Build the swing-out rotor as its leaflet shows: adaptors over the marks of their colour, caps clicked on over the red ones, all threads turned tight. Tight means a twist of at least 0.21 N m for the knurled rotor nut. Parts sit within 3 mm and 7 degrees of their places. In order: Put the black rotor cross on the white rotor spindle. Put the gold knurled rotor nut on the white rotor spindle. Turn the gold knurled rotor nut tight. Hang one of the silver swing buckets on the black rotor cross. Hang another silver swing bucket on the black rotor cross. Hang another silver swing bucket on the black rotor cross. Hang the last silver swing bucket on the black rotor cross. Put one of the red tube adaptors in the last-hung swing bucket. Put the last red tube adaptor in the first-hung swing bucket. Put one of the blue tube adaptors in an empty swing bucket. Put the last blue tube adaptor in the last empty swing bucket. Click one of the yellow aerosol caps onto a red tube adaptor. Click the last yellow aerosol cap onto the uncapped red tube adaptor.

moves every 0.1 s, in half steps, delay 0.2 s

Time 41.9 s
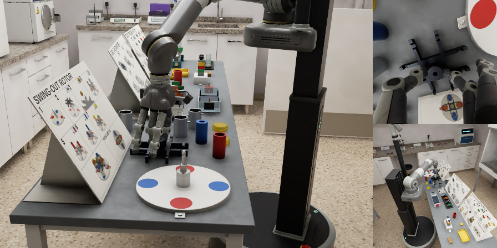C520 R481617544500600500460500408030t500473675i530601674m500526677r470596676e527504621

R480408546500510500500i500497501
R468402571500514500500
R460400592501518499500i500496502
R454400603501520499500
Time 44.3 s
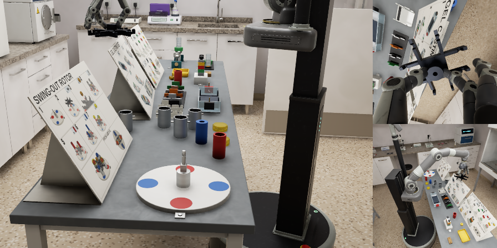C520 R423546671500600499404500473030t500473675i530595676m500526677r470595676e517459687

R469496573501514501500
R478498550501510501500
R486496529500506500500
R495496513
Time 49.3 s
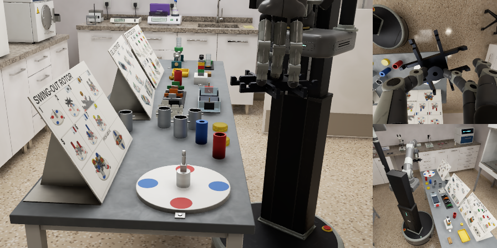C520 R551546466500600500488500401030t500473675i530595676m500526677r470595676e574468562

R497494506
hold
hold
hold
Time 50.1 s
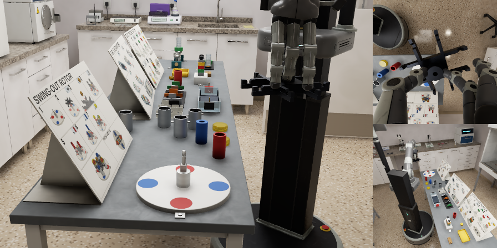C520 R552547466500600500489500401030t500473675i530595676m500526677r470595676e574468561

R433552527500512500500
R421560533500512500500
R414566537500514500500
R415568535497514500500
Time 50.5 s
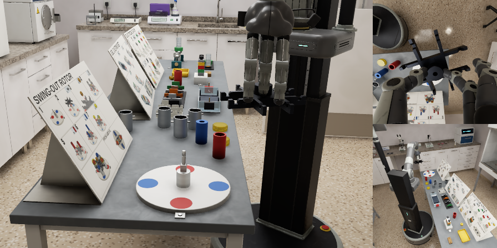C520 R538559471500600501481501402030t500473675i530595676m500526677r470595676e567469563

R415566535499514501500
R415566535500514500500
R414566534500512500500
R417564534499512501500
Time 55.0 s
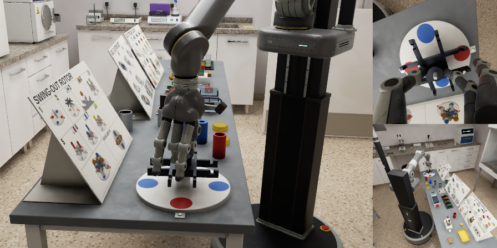C520 R500607487500600500461500408039t500468675i530595676m500531678r470594676e545494563

R499442501t500499500i500515491r500515492
R497436506i500517491r500520489
R499446517t500498500i500516490r500520488
R499464540i500515489m500501500r500515489
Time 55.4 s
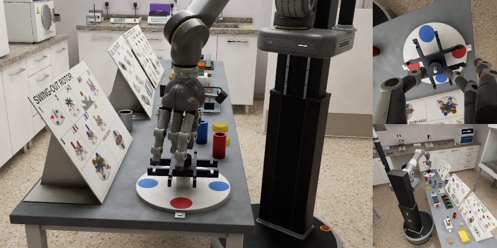C520 R499597487500600500461500408039t500468675i530603672m500531678r470603672e546486565

R496480564t500499501i500511491r500510492
R494490590500498500500i500509493
R492496612r500503497
R493500624i500502498r500501499
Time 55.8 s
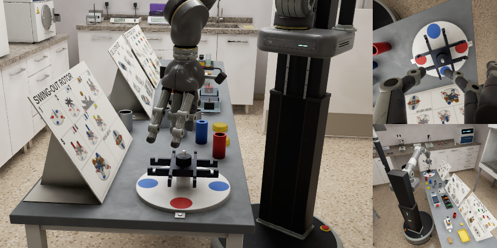C520 R499590497500600500461500408041t500467676i530621660m500531678r470622659e546472573

R491500626r500501499
R493500624501498499500i500501499
R493500624i500504496
R493498627
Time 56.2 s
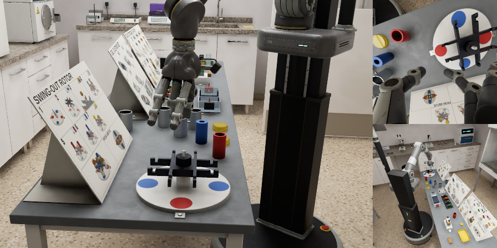C520 R497590525499600499462499408042t500467676i530621660m500531678r470624657e544457587

R493498627i500504497
R491500626
R491500626501498499500i500502498
R491500626
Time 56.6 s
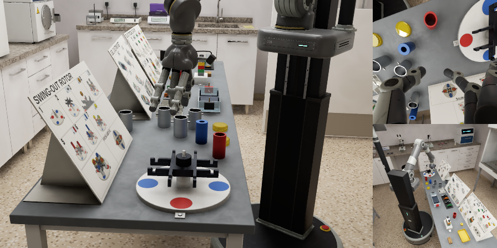C520 R496590553499600499463499407042t500467676i530624658m500531678r470624657e544447602

R491500626
R491500626503498500500
R491500626
R493500624
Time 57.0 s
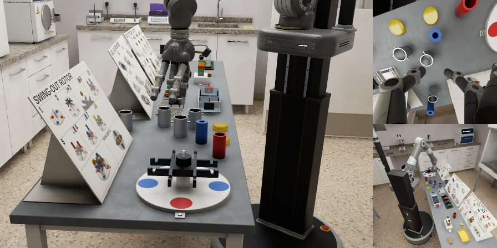C520 R494590581500600499464499407042t500467676i530625656m500531678r470624657e543441616

R493500627501500499500
R491500626
R493500624
R491500626
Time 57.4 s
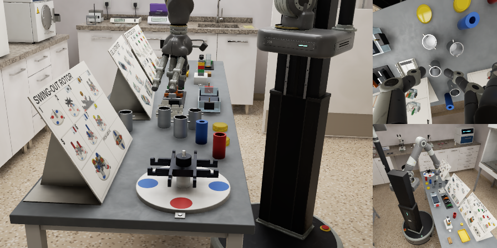C520 R492590609500600500465499406042t500467676i530625656m500531678r470624657e543438630

R491500626500498500500
R491500626
R493500627
R493500627503500500500
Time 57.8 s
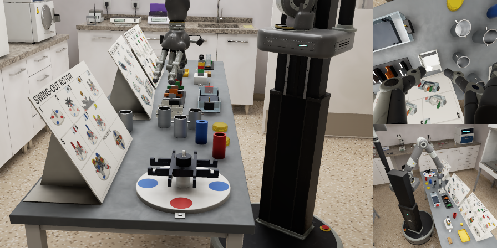C520 R490590636500600499466499406042t500467676i530625656m500531678r470624657e544438645

R491500626
R491500626501498499500
R491500626
R493500624
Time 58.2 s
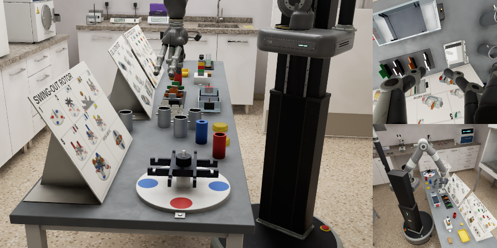C520 R489590664500600500467500406042t500467676i530625656m500531678r470624657e544440659

R493498624501500501500
R491500626
R491500626
R491500626500498500500
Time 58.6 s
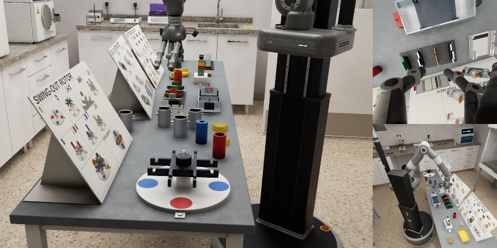C520 R487590692500600500467500405042t500467676i530625656m500531678r470624657e544444673

R491500626
R493500627
R493500627
R493500624501500501500
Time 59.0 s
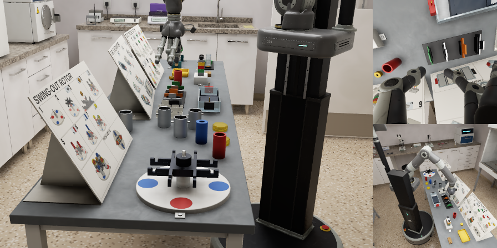C520 R485590720500600499469499405042t500467676i530625656m500531678r470624657e544451686

R493502624
R491506626503498500500e487558548
R491514626e483570549
R490528621
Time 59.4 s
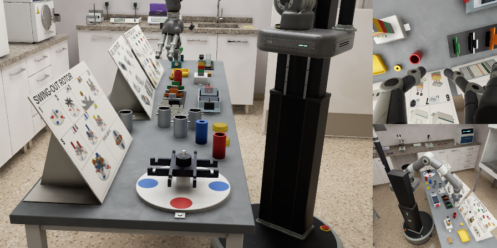C520 R484590748500600499469499405042t500467676i530625656m500531678r470624657e543463699

R493542619501498501500
R495550606
R495550589
R495538562
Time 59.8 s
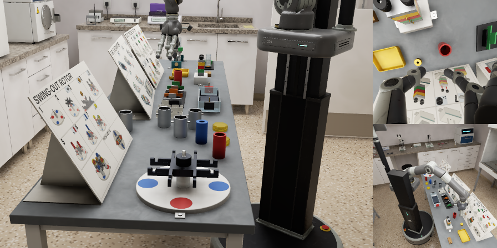C520 R482597775501600499470499404042t500467676i530625656m500531678r470624657e540486712

R496524537
R499510517
R500502506
hold
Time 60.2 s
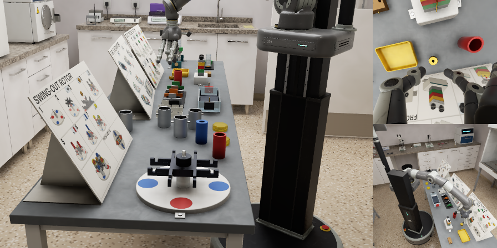C520 R481604787501600499471499404042t500467676i530625656m500531678r470624657e539499716

R499500499
hold
hold
R500504500
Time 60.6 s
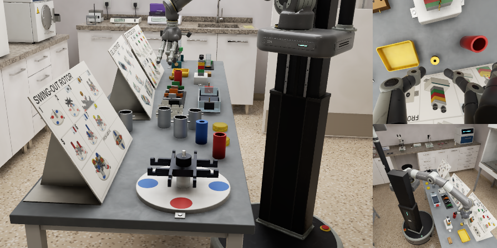C520 R481604787500600500470500404042t500467676i530625656m500531678r470624657e539499716

R500510500
R500522500
R500530500
R501540499
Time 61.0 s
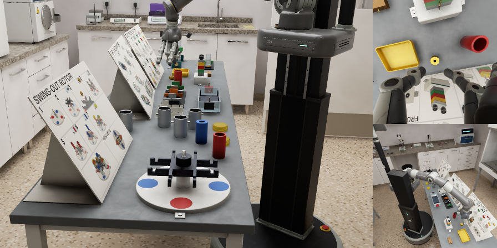C520 R481606787500600500470500404042t500467676i530625656m500531678r470624657e539501716

R501546499
R500548500
R500546500
R501542499
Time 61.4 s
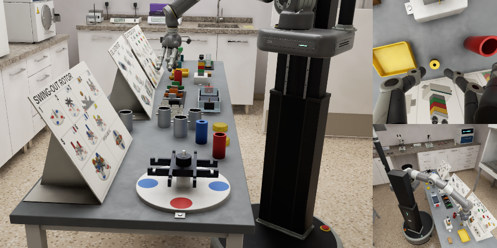C520 R481615787500600500470500404042t500467676i530625656m500531678r470624657e538508717

R500534500t500505500m500497501
R501524501t500506500m500496501
R501512501t500506500m500495500
R500506500t500506500m500494500
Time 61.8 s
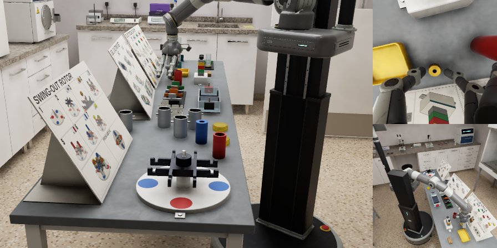C520 R481624787500600500470500404038t500469676i530625656m500530678r470624657e538515717

Rt500506500m500494500
Rt500506500m500494500
Rt500506498i500498502m500490497r500499501
R501502499t500518493i500494505m500472488r500495504
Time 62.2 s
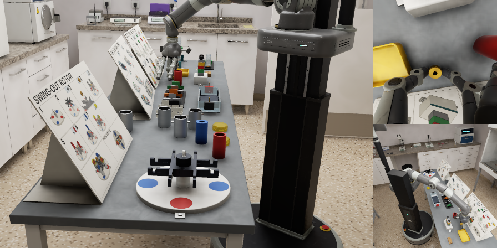C520 R481625787500600500470500404028t500474677i530625656m500525679r470624657e538515717

Rt500528486i500493506m500457477r500493506
R501498499t500531485i500493506m500454474r500492506
R500490500t500531485i500492506m500453474r500492506
R500478500t500530486i500492506r500492506
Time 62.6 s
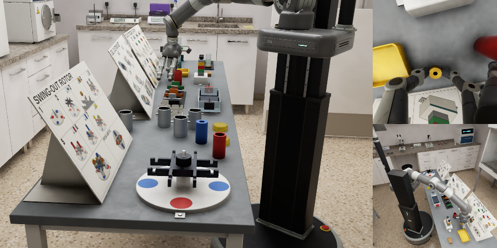C520 R481625787500600500471500404024t500477675i530619662m500524678r470618663e538515717

R500458500i500492506r500492505
R500440500i500492505r500492505
R501422499i500493504r500492505
R502408496i500496502r500492505
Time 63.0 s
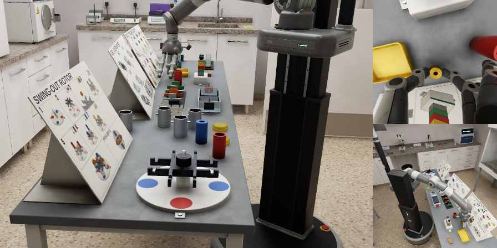C520 R481617787500600500471500404024t500477675i530609670m500524678r470608670e538507717

R501402480500496500500i500495503r500492504
R503404459500492500500i500494503
R504416434499486499500
R505432411499482499500r500496501
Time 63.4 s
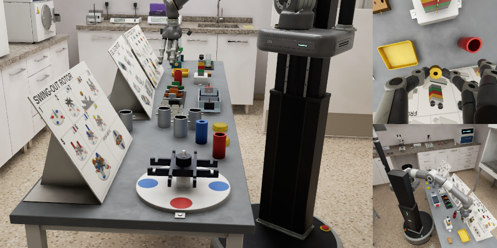C520 R482597783499600501473501404024t500477675i530602674m500524678r470598675e541487713

R505452391499480499500i500497501
R507470379499476499500
R509486374499476499500i500496501
R509496374499476499500
